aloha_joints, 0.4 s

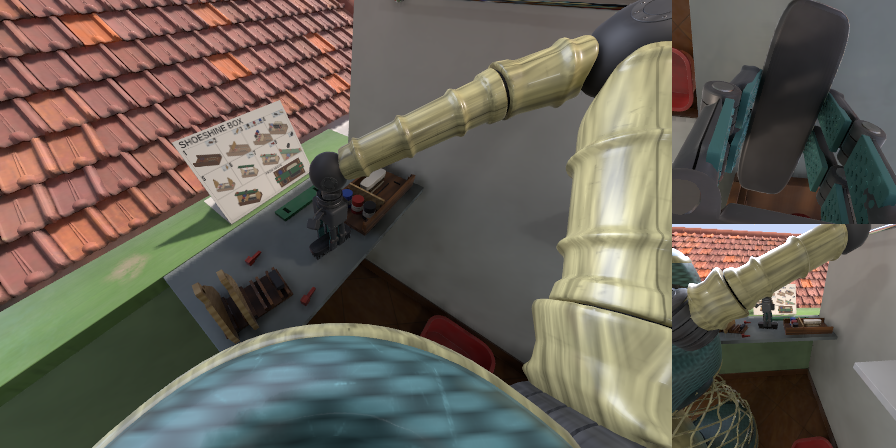R joints 120 27 59 127 -77 -62 -38, 537 -7 82, 1 0 -100, 79 61 1, 43. Torso joints 644. Base. Camera 128 -4 609, 66 -3 -75, -5 -100 0
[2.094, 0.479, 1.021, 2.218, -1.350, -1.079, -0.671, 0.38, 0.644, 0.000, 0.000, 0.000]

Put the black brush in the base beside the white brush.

[2.164, 0.566, 1.060, 2.157, -1.232, -1.178, -0.849, 0.31, 0.644, 0.000, 0.000, 0.000]
